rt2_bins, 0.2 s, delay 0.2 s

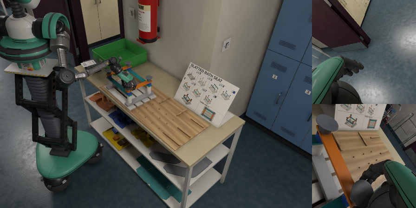R 68 -597 176, -1 0 -100, -12 -99 0, 47, tips 15 15 124, 24 78 126, 7 78 125, -10 40 66, -21 39 59. L 328 379 331, 0 0 -100, -100 -1 0, 96, tips 15 12 123, 21 -106 124, 4 -106 125, -13 -107 122, -28 -104 102. Base. Camera -1293 -976 1220, 76 10 -65, 15 -99 2

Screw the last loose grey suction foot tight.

0 128 128 129 128 129 193 129 128 128 128 128 128 128 128 128 128 128 128 128 128 128 128 128 128 128 128 128 128 0 128 128 128 128 128 128 128 128 128 128 128 128 128 128 128 128 128 128
